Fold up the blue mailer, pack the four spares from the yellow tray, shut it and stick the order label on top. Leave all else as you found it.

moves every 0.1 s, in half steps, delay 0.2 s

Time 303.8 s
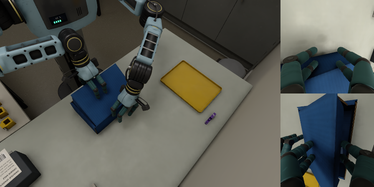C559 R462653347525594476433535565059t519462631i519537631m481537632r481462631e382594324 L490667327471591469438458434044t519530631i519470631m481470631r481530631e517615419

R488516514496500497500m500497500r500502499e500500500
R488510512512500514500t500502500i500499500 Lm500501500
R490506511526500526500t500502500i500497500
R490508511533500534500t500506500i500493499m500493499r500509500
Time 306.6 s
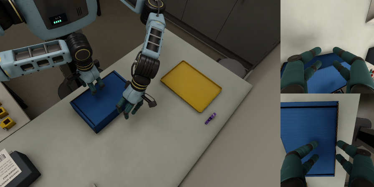C559 R457654351500600500428500570038t519474631i519527631m481527631r481472631e386595324 L496656326472591469440458432023t519519631i519480631m481480631r481520631e517611419

Rt500504499i500495499m500495499r500505499 L526472526514456500500t500489497i500514496m500513496r500486496
Rt500510498i500486496m500486496r500514496 L524482526514454500500t500504502i500496502m500495502r500505502
Rt500496503i500506503m500506503r500494503 L520488526514452500500t500504502m500496503e511478510
Rt500496502 L518492525514452500500i500493503m500494503r500508503
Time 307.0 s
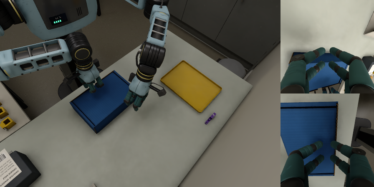C559 R457653351500600500428500570017t519483629i519515629m481515629r481485629e386595324 L502649330478593470457463418005t519511629i519490628m481489628r481509628e520606422

Rr500492503 L518492525514452500500
L516494525514454500500
Rm500502500 L518492525514452500500
L518494525514452500500
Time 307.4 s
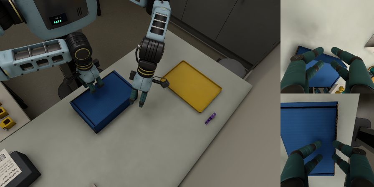C559 R457653351500600500428500570024t519480631i519520631m481519631r481480631e386595324 L505648334486595472480470407016t519516631i519484631m481484631r481516631e522603424

L516494525516452501500
L516494525514454500500
L516494525514454500500
L518494525514454500500
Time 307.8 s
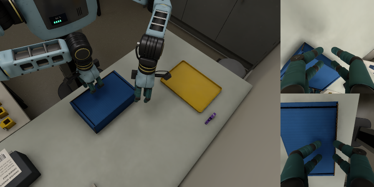C559 R457653351500600500428500570025t519480631i519521631m481520631r481479631e386595324 L509647337492597477506478403017t519516631i519484631m481484631r481517631e523600426

L518494525516452501500
L519494523514452500500
L517494523514452500500
L517494523514454500500
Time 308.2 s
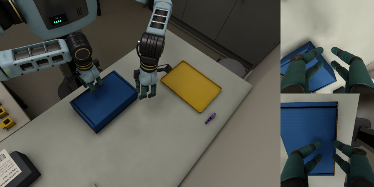C559 R457653351500600500428500570025t519480631i519521631m481521631r481479631e386595324 L512646341497599484531485406017t519516631i519484631m481484631r481517631e523599426

L519494523514454500500
L518494525516454501500
L518494525514452500500
L517494523514454500500
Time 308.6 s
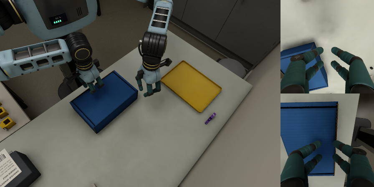C559 R457653351500600500428500570025t519480631i519521631m481521631r481479631e386595324 L514646344500599490552492415017t519516631i519484631m481484631r481517631e523597426

L512494516510468500500
L505496509506482499500
L501498506
hold
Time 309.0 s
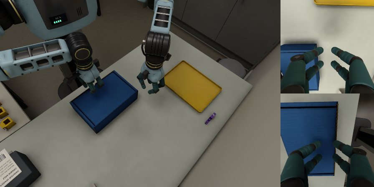C559 R457653351500600500428500570025t519480631i519521631m481521631r481479631e386595324 L517645348501600498571498430017t519516631i519484631m481484631r481517631e522596425

hold
hold
B499499500
B491495499
B478489497
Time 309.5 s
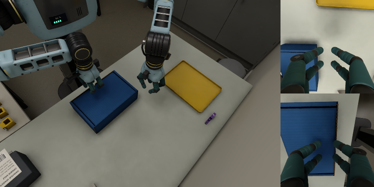C559 R457653351500600500428500570025t519480631i519521631m481521631r481479631e386595324 L518645348501600499573498432017t519516631i519484631m481484631r481517631e522596425

B467482496
B463479495
B467482495
B478489497
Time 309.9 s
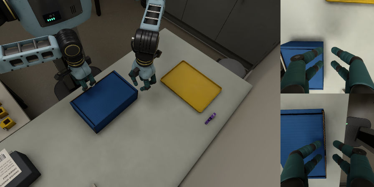C559 R446653356500600500429500570025t519480631i519521631m481521631r481479631e376595328 L506645352501600499573498432017t519516631i519484631m481484631r481517631e514596429

R511504496
hold
hold
hold
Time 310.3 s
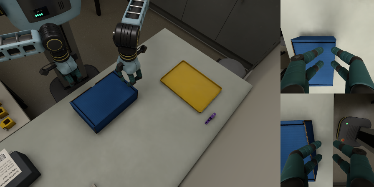C559 R436653359501600500429501571025t519480631i519521631m481521631r481479631e365595333 L496644355502600499572498431017t519516631i519484631m481484631r481517631e502596432

hold
hold
hold
hold
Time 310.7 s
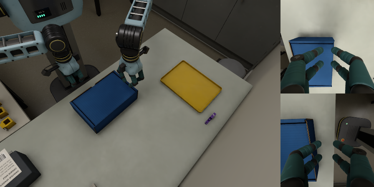C559 R437653359500600500429500571025t519480631i519521631m481521631r481479631e365595333 L497644355501600499572498431017t519516631i519484631m481484631r481517631e503596432

R469500469491500492500
R433498439484498483500
R406498414477498476500
R396498402476496474500
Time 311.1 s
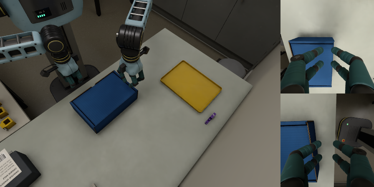C559 R435653356502600498429503571025t519480631i519521631m481521631r481479631e364595333 L498645355501600499572499431017t519516631i519484631m481484631r481517631e503596432

R394500400476496474500 L498498502
R394500400476498476500
R394500400474498476500
R394500400474498476500
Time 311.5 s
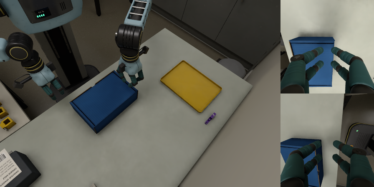C559 R419653340517597486430522568025t519479631i519521631m481521631r481479631e338597333 L497645355501600499572498431017t519516631i519484631m481484631r481517631e503596432

R394500400474498476500
R394500400474498476500
R395500398474498476500
R395500398474498476500
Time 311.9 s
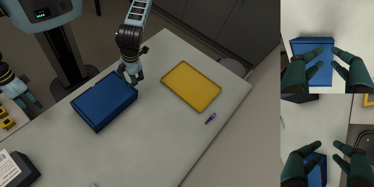C559 R403653323532591473434541562025t519479631i519521631m481521631r481479631e313602345 L497645355501600499572498431017t519516631i519484631m481484631r481517631e503596432

R395498398472498473500e427518602 Le498498498
R395500398472498473500e443518592
R399502397472498473500e460516573
R409512396476500476500e476514547
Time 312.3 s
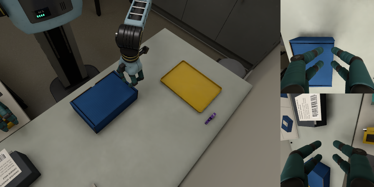C559 R387653306545581462440559554025t519479631i519521631m481521631r481479631e297604362 L497645355501600499572498431017t519516631i519484631m481484631r481517631e503596432

R449538403481500481500e503506496
R491560416486502488500
R513556443
R515534470
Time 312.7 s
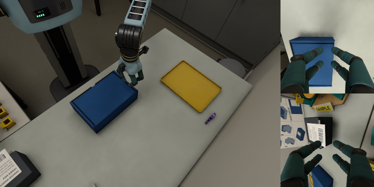C559 R375655292554570454448571547025t519479631i519521631m481521631r481479631e292606371 L497644355501600499572498431017t519516631i519484631m481484631r481517631e503596432

R508514491498500500500
hold
hold
hold
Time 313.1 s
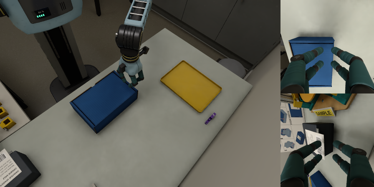C559 R377662284556567451450574544025t519479631i519521631m481521631r481479631e295606365 L497645355501600499572498431017t519516631i519484631m481484631r481517631e503596432

R515500492t500505500i500495500m500495500r500505500
R525500484
R529498480t500505500i500494500m500495500r500505500
R527498482t500505500i500494500m500495500r500505500
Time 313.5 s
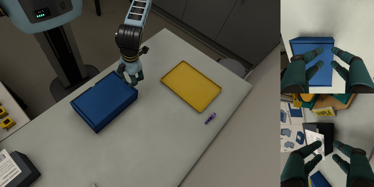C559 R378663283556567451450574544022t519482631i519519631m481519631r481481631e295606364 L497645355501600499572498431017t519516631i519484631m481484631r481517631e503596432

R518498489t500505500i500494500m500495500r500505500
R511498496t500505500i500494500m500495500r500505500
Rt500505500i500494500m500495500r500505500
Rt500505500i500494500m500495500r500505500
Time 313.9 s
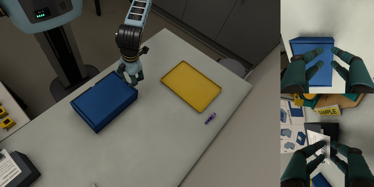C559 R382663280556567451450574544009t519488631i519512631m481513631r481487631e298605360 L497645355501600499572498431017t519516631i519484631m481484631r481517631e503596432

Rt500501500i500494500m500495500r500505500
Rt500502499i500497499m500498499r500502499
Rt500505498i500494497m500495498r500505498
Ri500495497r500505497
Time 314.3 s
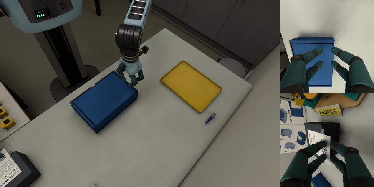C559 R382663280556567451450574544003t519490632i519509632m481509632r481490632e299605359 L497644355501600499572498431017t519516631i519484631m481484631r481517631e503596432

Rm500496498
R500498502t500504498
R502494500
R504488499
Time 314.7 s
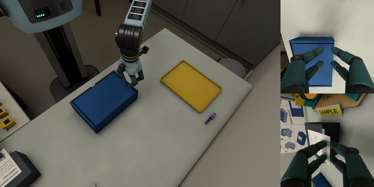C559 R382663280556567451450574544001t519491631i519508631m481508631r481491631e299605359 L497645355501600499572498431017t519516631i519484631m481484631r481517631e503596432

R507478495
R511470494
R514462490i500497499
R516456488
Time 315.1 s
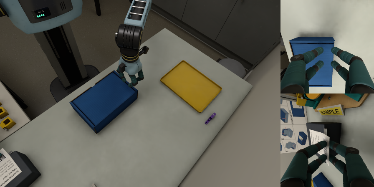C559 R382661279556567451450574544000t519492631i519507630m481507630r481492630e299605359 L497645355501600499572498431017t519516631i519484631m481484631r481517631e503596432

R518448487
R521440485
R523436483
R525430484
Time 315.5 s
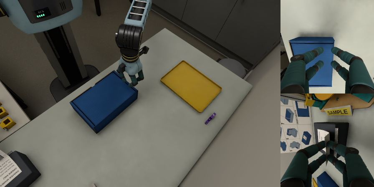C559 R385654277556567451450574544000t519493630i519506630m481507630r481493630e300605357 L497645355501600499572498431017t519516631i519484631m481484631r481517631e503596432

R524420500
R519416519
R513434522
R507462517
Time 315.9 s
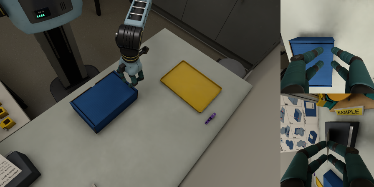C559 R389643275556567451450574544000t519493630i519506630m481507630r481493630e302604355 L497645355501600499572498431017t519516631i519484631m481484631r481517631e503596432

hold
hold
hold
hold
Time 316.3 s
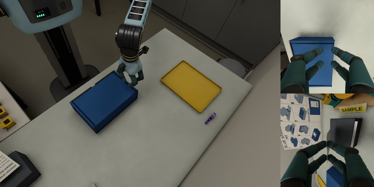C559 R390636277556567451450574544000t519493630i519506630m481507630r481493630e302603355 L497645355501600499572498431017t519516631i519484631m481484631r481517631e503596432

hold
hold
hold
R501498504
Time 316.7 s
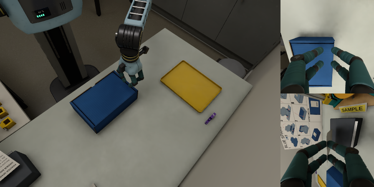C559 R390636277556567451450574544000t519493630i519506630m481507630r481493630e302603355 L497645355501600499572498431017t519516631i519484631m481484631r481517631e503596432

hold
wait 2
R534490530
R568482557498500500500
R595482580498502500500
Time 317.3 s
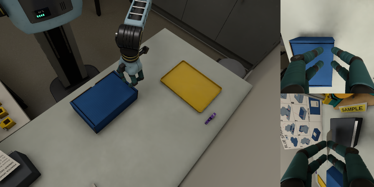C559 R390636278556567451450574544000t519493630i519506630m481507630r481493630e302603355 L497645355501600499572498431017t519516631i519484631m481484631r481517631e503596432

R605486588
R607494590498502498500
R607500590e554484456
R607502592e565480450
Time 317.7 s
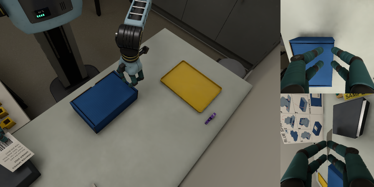C559 R403634288555567450450574544000t519493630i519506630m481507630r481493630e305602352 L497645355501600499572498431017t519516631i519484631m481484631r481517631e503596432

R609500592498500498500
R609502592498502498500
R609502592
R607502592498502498500
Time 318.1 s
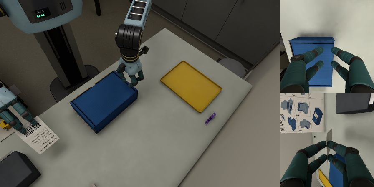C559 R420634302556566450451575544000t519493630i519506630m481507630r481493630e314599344 L497645355501600499572498431017t519516631i519484631m481484631r481517631e503596432

R607502592e619482454
R607502592499500496500e627480464
R608502594e638480473
R608502594498500498500
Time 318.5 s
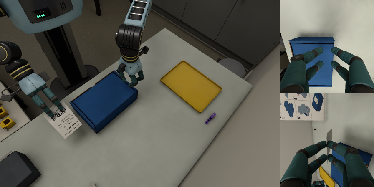C559 R437635316555565448452576544000t519493630i519506630m481507630r481493630e331597336 L497645355501600499572498431017t519516631i519484631m481484631r481517631e503596432

R607502592498502498500
R607502592
R602504587498500498500
R573514564498500498500e599504516
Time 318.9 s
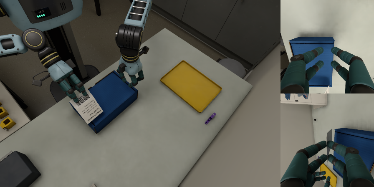C559 R455636330556564447453577544000t519493630i519506630m481507630r481493630e353594332 L497645355501600499572498431017t519516631i519484631m481484631r481517631e503596432

R540526539e557506511
R511534518e522512503
R496534512
R486534514
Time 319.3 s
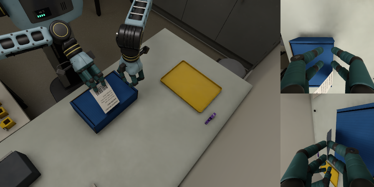C559 R468638341556564446454577544000t519493630i519506630m481507630r481493630e371594334 L498645355501600499572498431017t519516631i519484631m481484631r481517631e503596432

R478536521 L492498497
R472538526 L466500470
R469540527 L435504439
R469548527 L408510416
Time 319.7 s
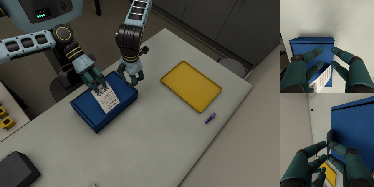C559 R467643343556563447454578544000t519493630i519506630m481507630r481493630e371597334 L497645355501600499572498431017t519516631i519484631m481484631r481517631e503596432

R472554526 L397516411
R476560523 L403532426
R481560519 L417548446
R488544514 L442560470
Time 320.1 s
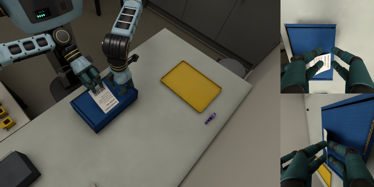C559 R462651347556563447454578544000t519493630i519506630m481507630r481493630e371601334 L486646343501600500572499431017t519516631i519484631m481484631r481517631e493596420

L464564486
L482558497
L492546501
R499500504 L497534504
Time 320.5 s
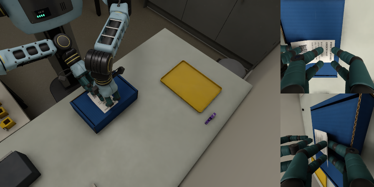C559 R460659349556563447454578544000t519493630i519506630m481507630r481493630e371605334 L475655336501600500572499431017t519516631i519484631m481484631r481517631e483600413

Re502496500 L499524504
L499516504
hold
Li500498501
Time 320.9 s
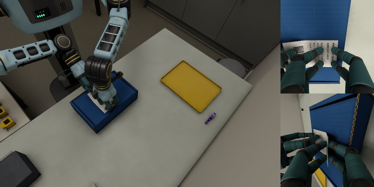C559 R460659350556563447454578544000t519493630i519507631m481507630r481493630e371605334 L474660336501600499572498431016t519517631i519484631m481484631r481517631e483603413

hold
Lm500499501
Lm500498501
Rt500501500i500498499r500501500 L500514502
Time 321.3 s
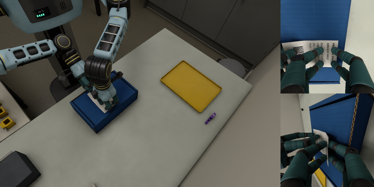C559 R460659350556563447454578544000t519493630i519507631m481507630r481493630e371605334 L474660336502600499572498431016t519516631i519484631m481484631r481517631e483603413

R502496500i500499500m500499500 L500516502i500497501
R502492500502500502500t500499500i500501500m500501500r500499500 L500520502
R502490500t500497500i500503500m500504500r500497500 Lt499501500
R500490500502500502500t500494500i500505500m500506500r500495500
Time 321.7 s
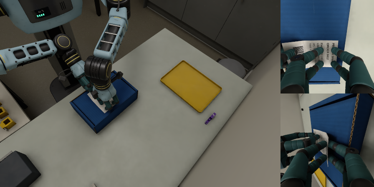C559 R460659350556563447454578544000t519493631i519507631m481507630r481492630e371605334 L474660336502600499572498431016t519516631i519484631m481484631r481516631e483603413

R500490500502500502500t500490500i500512499m500510500r500490500 Lm500498502r500501501
R498488502504500503500t500491501i500512499m500509501 Lt500501501m500497502
R495488503508500503500i500511498 Li500496502
R493486507514500502500r500496500
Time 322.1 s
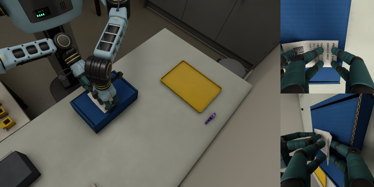C559 R460658350556564447453577544011t519487631i519514632m481513630r481488630e371604334 L474660336501600498572498431016t518516631i519484630m481484630r481517631e483603413

R488486512520500501500m500502500r500498501 Lt500502501
R482486513524500502500t500499500 L502520502500498500500
R477488517530500501500i500500499 Lt500503501r500503501
R470486522535498499500i500497501
